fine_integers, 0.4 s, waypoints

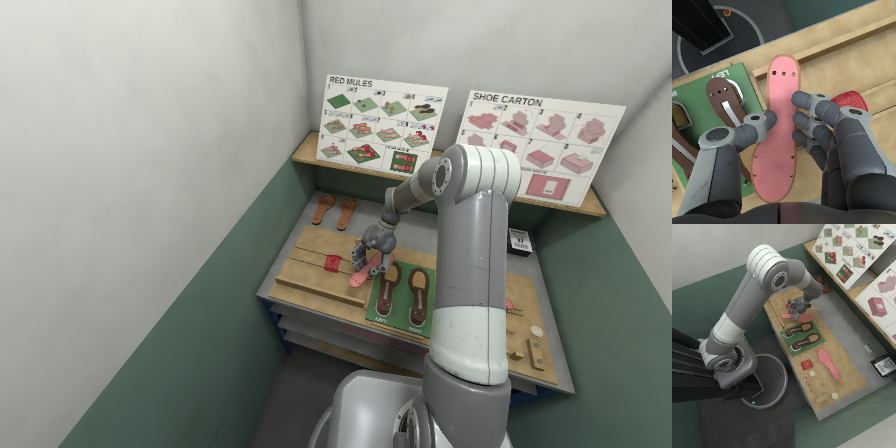R 542 134 927, -33 25 -91, 55 83 3, 21, tips 0 -22 174, 30 18 176, 0 22 178, -30 24 177. Base. Camera 19 169 1710, 67 10 -73, 15 -99 0
54192,13356,92683,-7818,-26228,-2110,2111,0,-2195,17441,3034,1786,17613,0,2245,17798,-3034,2396,17744,0,0,0

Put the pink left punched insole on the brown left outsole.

51718,9309,90662,-2029,-26639,-766,641,0,-1539,17204,3034,1789,17608,0,1766,17664,-3034,1985,17619,-1,0,-2
